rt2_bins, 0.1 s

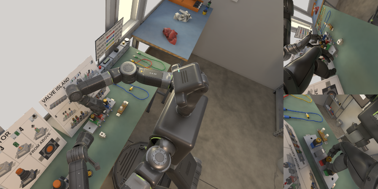R 440 22 101, 0 -1 -100, -85 -53 1, 22, tips 15 28 124, 23 65 125, 7 65 126, -10 40 66, -21 39 60. L 381 236 108, 42 2 -91, 0 100 2, 29, tips 15 -25 125, 24 -69 125, 6 -69 125, -10 -40 66, -21 -39 59. Base. Camera 92 487 1065, 14 -59 -79, -89 -43 17

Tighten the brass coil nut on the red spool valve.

0 128 128 128 128 128 128 197 128 128 128 128 128 128 128 128 128 128 128 128 128 128 128 128 128 128 128 128 128 179 128 128 128 128 128 128 128 128 128 128 128 128 128 128 128 128 128 128
